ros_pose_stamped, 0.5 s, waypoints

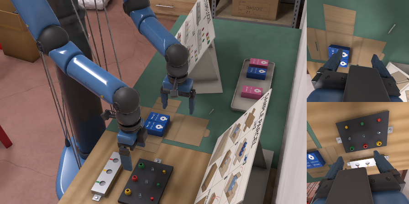R 569 -81 95, 0 0 -100, 60 -80 0, 94. L 445 173 74, 0 0 -100, 80 60 0, 91. Base. Camera 1336 -427 1012, -67 37 -65, 53 84 -6
right_pose: {position: {x: 0.5689, y: -0.0812, z: 0.0946}, orientation: {x: -0.949, y: -0.315, z: -0.001, w: 0.001}}
right_gripper: {position: 0.0940}
left_pose: {position: {x: 0.4452, y: 0.1733, z: 0.0741}, orientation: {x: 0.448, y: 0.894, z: -0.001, w: 0.002}}
left_gripper: {position: 0.0907}
base: {forward: 0.0000, left: 0.0000, turn_left: 0.000}

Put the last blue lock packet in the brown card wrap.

right_pose: {position: {x: 0.5695, y: -0.0810, z: 0.0942}, orientation: {x: -0.949, y: -0.315, z: 0.000, w: 0.001}}
left_pose: {position: {x: 0.5192, y: 0.3546, z: 0.0801}, orientation: {x: 0.445, y: 0.896, z: 0.000, w: 0.000}}
left_gripper: {position: 0.0905}
base: {forward: 0.0001, left: -0.0001, turn_left: 0.000}
